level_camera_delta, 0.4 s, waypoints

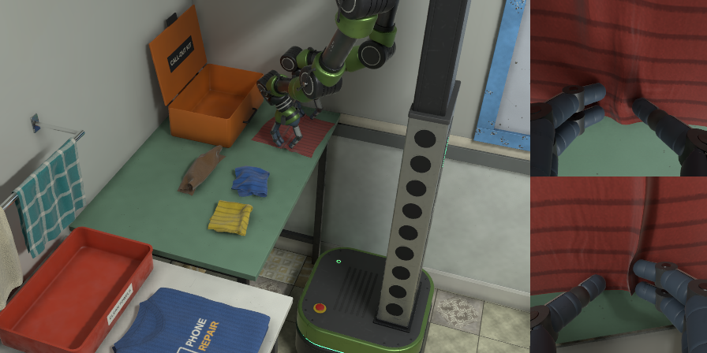R 172 1383 2216, -1 100 4, -90 -3 44, 26, tips 0 -21 145, 12 22 146, -12 23 147. L 86 1383 2023, -2 100 1, 90 3 -44, 25, tips 0 21 145, 12 -20 147, -12 -20 147. Base. Camera 1401, 1 60 80, 100 -1 0

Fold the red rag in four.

R501502500500500500506t500493502i500501500m500500500 L500497501500500500512t500508501i500496500m500495500 B500500500
